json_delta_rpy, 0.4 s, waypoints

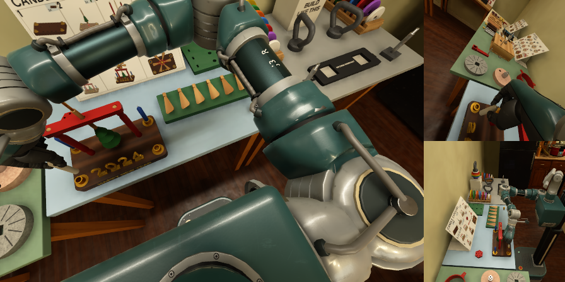R 347 255 966, -1 -2 -100, 28 96 -3, 3, tips 15 34 124, 16 60 125, 7 44 71, -10 40 63, -22 39 57. Base. Camera 109 -24 1325, 38 -17 -91, -40 -92 0

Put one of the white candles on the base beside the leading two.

{"arm": {"position": {"x": -1.7, "y": 24.8, "z": -28.9}, "rotation": {"roll": 0.4, "pitch": -0.1, "yaw": 2.5}, "grip": 0.00, "thumb": {"thumb_x": 0.1, "thumb_y": 2.3, "thumb_z": 0.2}, "index": {"index_x": -0.1, "index_y": -1.7, "index_z": 0.0}, "middle": {"middle_x": -0.1, "middle_y": -0.1, "middle_z": -0.2}, "ring": {"ring_x": -0.1, "ring_y": 0.1, "ring_z": 0.9}, "little": {"little_x": 0.2, "little_y": 0.0, "little_z": -0.1}}, "base": {"forward": 0.3, "left": -0.8, "turn_left": 0.0}}
